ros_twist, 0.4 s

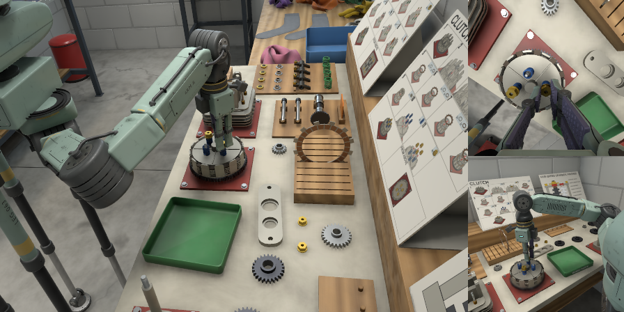R 620 77 115, 0 0 -100, 66 -75 0, 16. Base. Camera 832 -716 691, -18 77 -61, 98 16 -9

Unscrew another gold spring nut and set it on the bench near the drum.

twist: {linear: {x: -0.003, y: 0.001, z: 0.000}, angular: {x: 0.00, y: 0.00, z: 0.28}}
gripper: {position: 0.000}
cmd_vel: {linear: {x: 0.000, y: 0.000}, angular: {z: 0.000}}
